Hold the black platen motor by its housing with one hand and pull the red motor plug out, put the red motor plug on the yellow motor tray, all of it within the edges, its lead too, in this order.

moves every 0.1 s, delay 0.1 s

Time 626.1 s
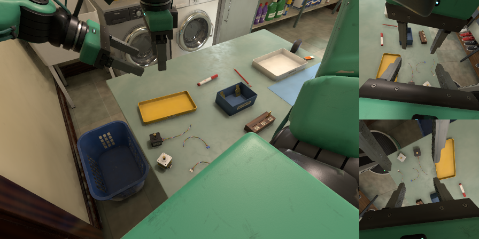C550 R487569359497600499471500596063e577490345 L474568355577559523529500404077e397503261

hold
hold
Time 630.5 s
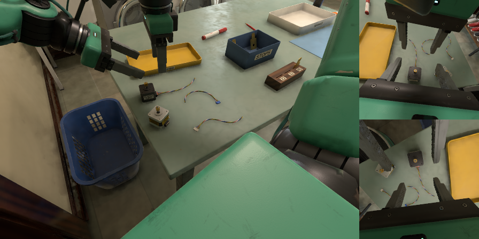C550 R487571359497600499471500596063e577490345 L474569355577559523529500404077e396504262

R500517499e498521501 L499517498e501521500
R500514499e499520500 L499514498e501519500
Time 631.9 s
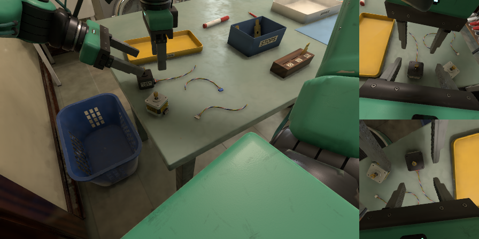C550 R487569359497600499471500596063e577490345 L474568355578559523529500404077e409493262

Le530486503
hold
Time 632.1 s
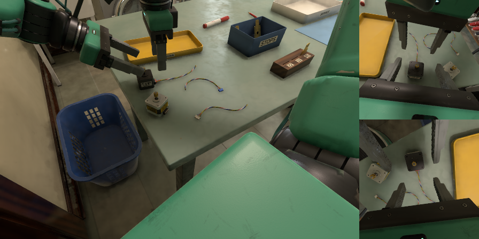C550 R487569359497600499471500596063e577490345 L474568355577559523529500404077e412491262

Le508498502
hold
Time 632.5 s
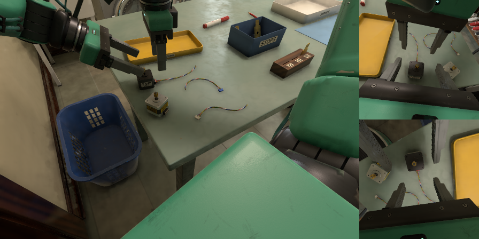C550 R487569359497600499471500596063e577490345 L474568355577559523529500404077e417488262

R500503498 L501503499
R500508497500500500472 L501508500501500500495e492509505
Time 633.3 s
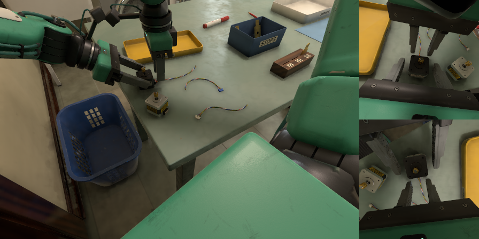C550 R486580358497600499471500596030e575493348 L476580356577559524530500405064e409498267

R499509499e494503505 L501505499
R499508498500500500497e495503504
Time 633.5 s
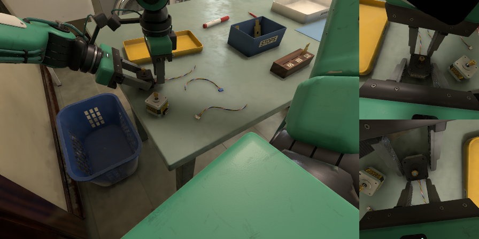C550 R486583358497600499471500596030e574494349 L477582356577559524530500405054e408501268

hold
R500501499
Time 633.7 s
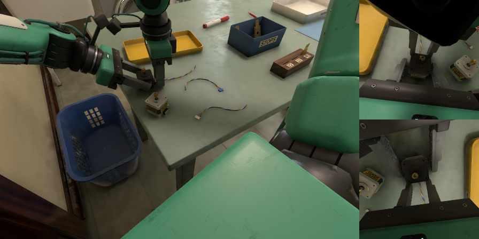C550 R486584358497600499471500596027e573494350 L476582357577559524530500405054e407501268

L500498498501500500492
hold
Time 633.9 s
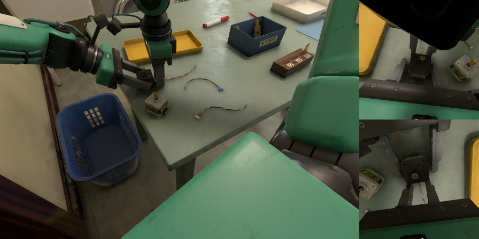C550 R486584358497600499471500596027e573494350 L476582357577559524530500405046e407501268

L500499499
hold
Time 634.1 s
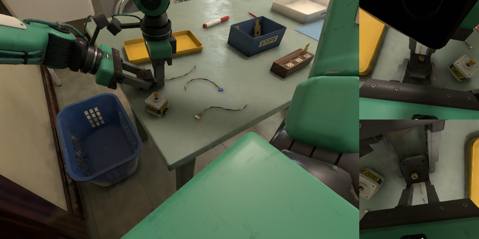C550 R486584358497600499471500596027e573495350 L476582356577559524530500405046e407501268

L500499499500500500474
hold
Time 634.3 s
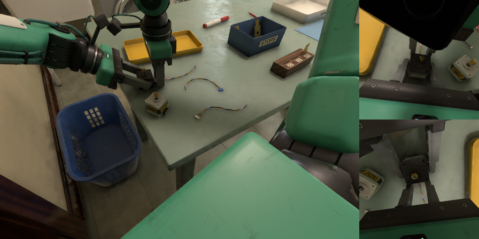C550 R486584358497600499471500596027e573495350 L477582356577559524530500405042e407501268

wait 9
L499498499
hold
hold
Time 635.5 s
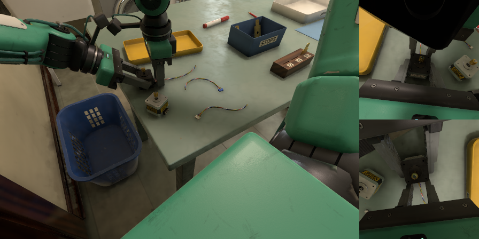C550 R486584358497600499471500596027e573494350 L476582357577559524530500405042e407501268

hold
R499499499501500500494
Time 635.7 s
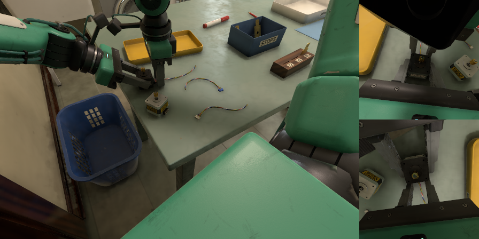C550 R486584358497600499471500596027e573494350 L476582357577559524530500405042e407501268

R499499500501500500491
hold
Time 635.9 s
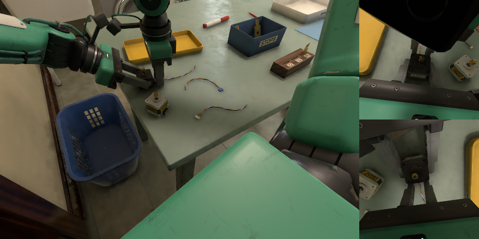C550 R485584358497600500471500596018e573494350 L476582357577559524530500405042e407501268

R500500499500500500482 L500499499
R500500499
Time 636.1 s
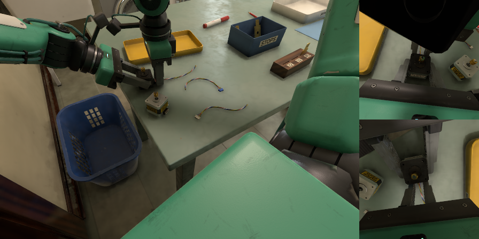C550 R485584358497600499471500596013e573494350 L476582357577559524530500405042e407501268

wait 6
R501499499
R502499500
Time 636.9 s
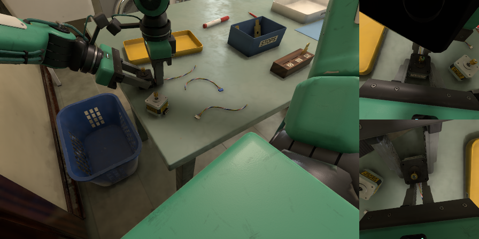C550 R485585358497600499471500596013e573494350 L476582357577559524530500405042e407501268

R505499500
R507499500
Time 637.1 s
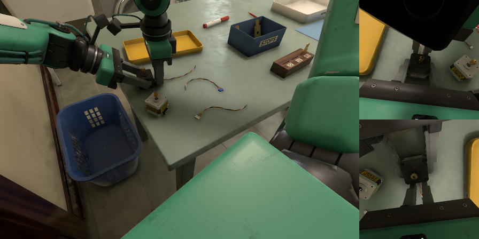C550 R486584358497600499471500596013e574495350 L477582357577559524530500405042e407501268

R508499501
R508499502
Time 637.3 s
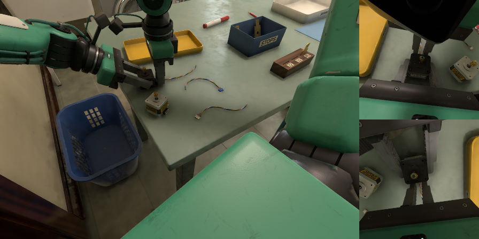C550 R486584358496600499471500596013e575495350 L477582357578558524530500405042e407502268

R508499502
R505499500
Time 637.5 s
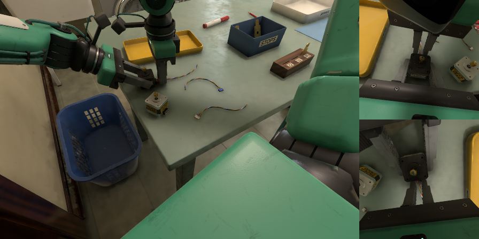C550 R488584359497600499471500596013e577496350 L476582357577559524530500405042e407501268

hold
hold
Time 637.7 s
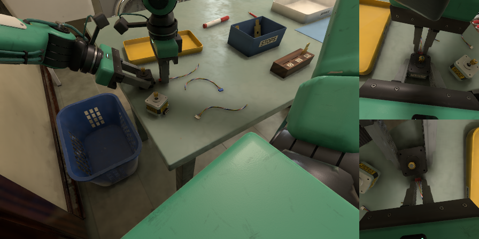C550 R489585359497600499471500596013e578496350 L476582357577559524530500405042e407501268

hold
R500493499 L500498499500500500522
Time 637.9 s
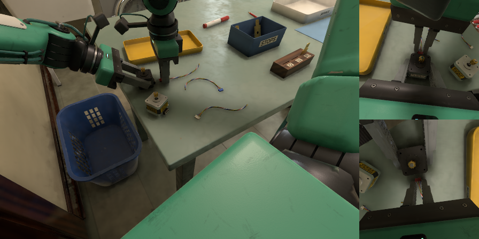C550 R489585359497600499471500596013e577496350 L476582357577559524530500405042e407501268

R500486499
R500474498
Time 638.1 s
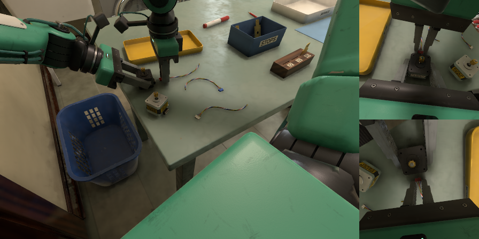C550 R489583359497600499471500596013e578496349 L476582357577559524530500405054e407501268

R500464499 L500498498
R499456500 L499494498
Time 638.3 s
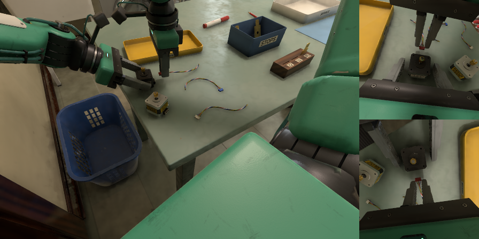C550 R489577359497600499471500596013e579495348 L476582357577559524530500405064e407501268

R497454504500501499500 L497486497500500500505e497497496
R493457515500503497500 L495474496
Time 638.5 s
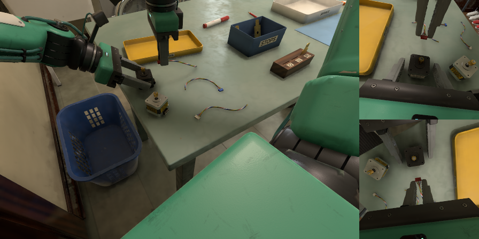C550 R489567360497600499471500596013e580493346 L476581356577559524530500405069e407501267

R489464527501505495500e479496506 L493464493
R486474538502507494500e472505517 L497457487
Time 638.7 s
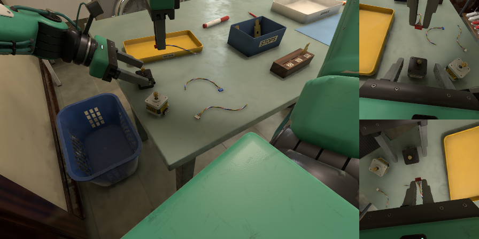C550 R487559364500600500474500597013e579490344 L475574356577559524530500405069e406498265

R484484545502509494500e467509521 L503454482
R483493548502509493500e462513523 L506456479
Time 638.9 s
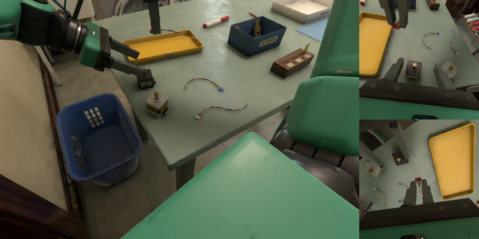C550 R484553376505600501481500598013e570492349 L475563352577559524530500405069e407490258

R483499547502509493500e459512520 L505461479
R484504543502508493500e461515519 L504472484
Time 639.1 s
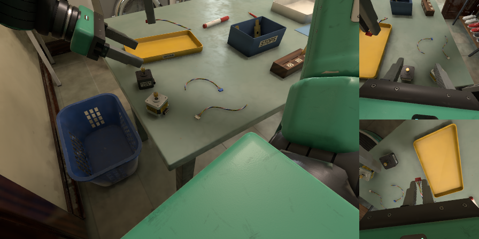C550 R480553386511599501488501599013e561494353 L476554348577559525530500405069e408484252

R486505538502507494500e464515516 L503482489
R490506528501505496500 L502492494
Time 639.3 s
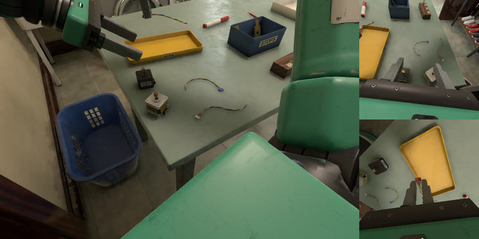C550 R478554392514599501492501600013e558496355 L477551346577559525530500405069e409482250

R493503516501503498500
R497501506
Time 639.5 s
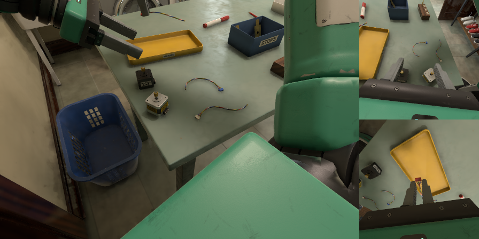C550 R476555398517599500495501600013e552498357 L477550345577559524530500405069e409481249

R499499501501501500500
L500499499
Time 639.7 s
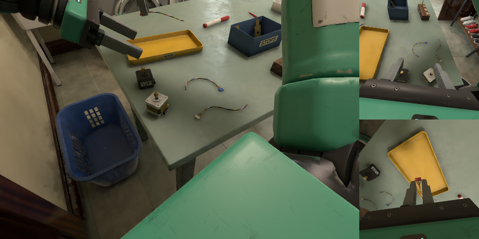C550 R475555399517598501496500600013e550498358 L477550345577559524530500405069e409481249

hold
R500500499
R501503499
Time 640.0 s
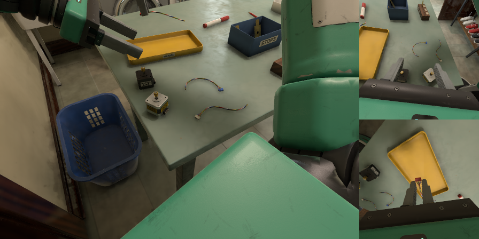C550 R475555399517599501497500600013e550498358 L477549345577559524530500405069e409481249

R502508498
R502517498
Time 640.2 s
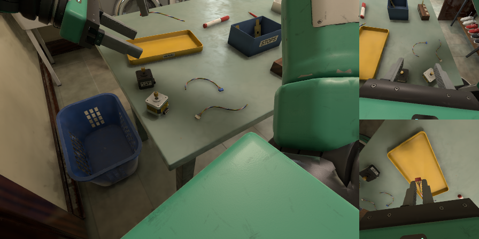C550 R476556399517599501497500600013e550499358 L477550345577559524530500405069e409481249

R503526497
R501530497500501500500
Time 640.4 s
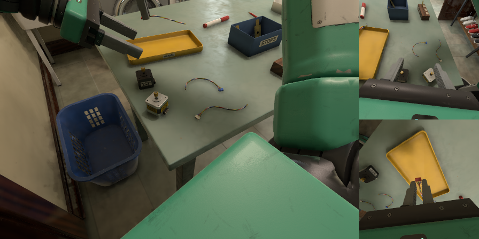C550 R476559399517599501497500600013e551499359 L477550345577559524530500405069e409481249

R499530497
R496528496
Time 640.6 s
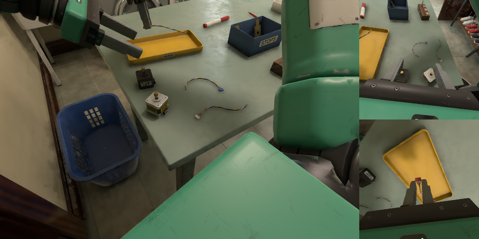C550 R476568398517599501497500600013e551502360 L477550345577559524530500405069e409481249

R494527496
R493523497
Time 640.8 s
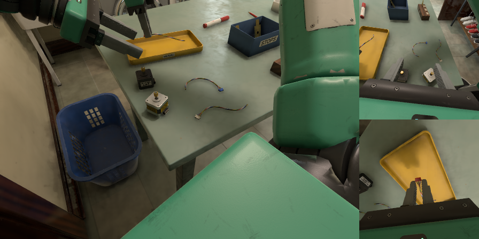C550 R475574398517599501497500600013e550504361 L477550345577559524530500405069e409481249

R494519497
R496513497
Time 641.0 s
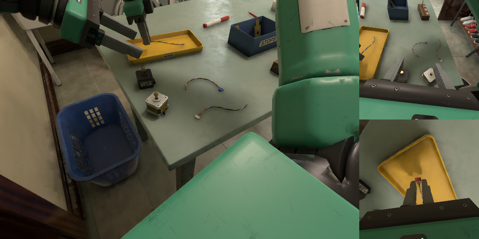C550 R474579397517598501497500600013e549506362 L477550345577559524530500405069e409481249

R497509497
hold
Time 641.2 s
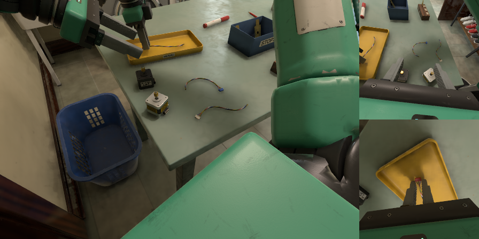C550 R473581397517599501497500600013e548506363 L477550345577559524530500405069e409481249

R499500499
hold
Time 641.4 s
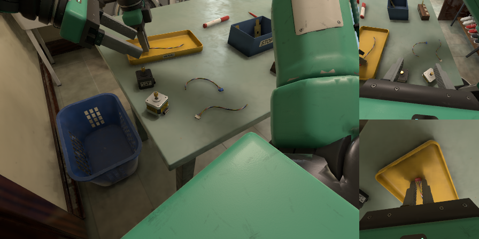C550 R473583397517599501497500600013e548506363 L477550345577559524530500405069e409481249

hold
R500499499500500500510
R500499499500500500508
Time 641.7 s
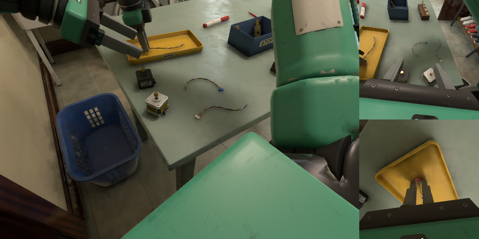C550 R473583397517599501497500600013e548506363 L477550345577559524530500405069e409481249

hold
hold
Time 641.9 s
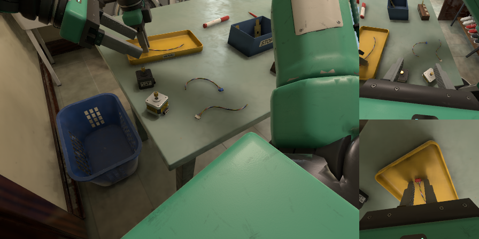C550 R473583397517599500497500600021e548507363 L477550345577559524530500405069e409481249

R500497499500500500505
R500493498
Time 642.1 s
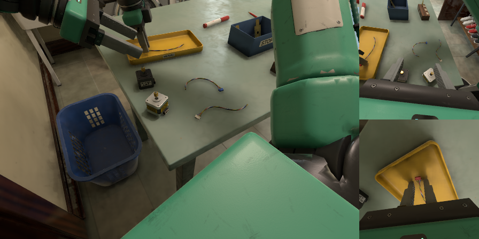C550 R473583397517599500497500600024e548507363 L477550345577559524530500405069e409481249

R501486497500500500507
R502475496
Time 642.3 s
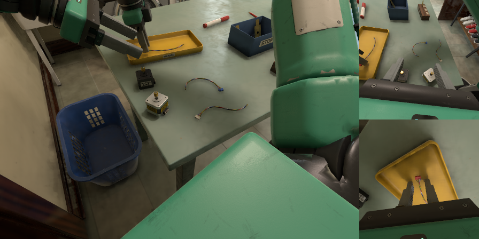C550 R473582397517599500497500600026e548506363 L477550345577559524530500405069e409481249

R503465493500500500504
R506459485
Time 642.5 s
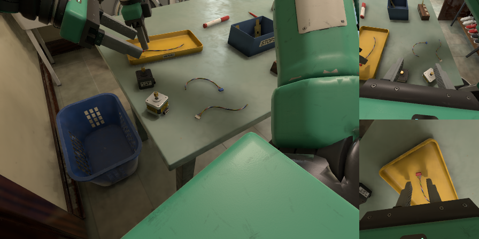C550 R473575396517599500497500600037e549503361 L477550345577559524530500405069e409481249

R510458477
R512462474
